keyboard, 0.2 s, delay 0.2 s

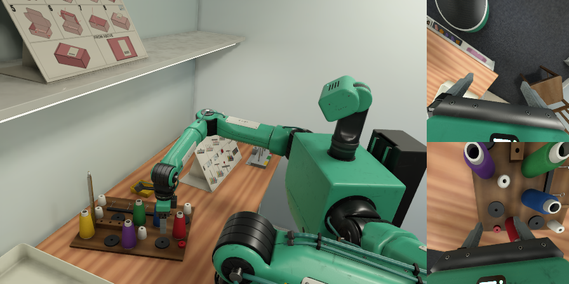R -120 772 889, 0 100 0, -6 0 100, 71. L 64 496 295, 0 100 0, 6 0 -100, 110. Base. Camera 881, 4 43 90, 100 -8 0

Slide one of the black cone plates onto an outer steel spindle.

R> f16
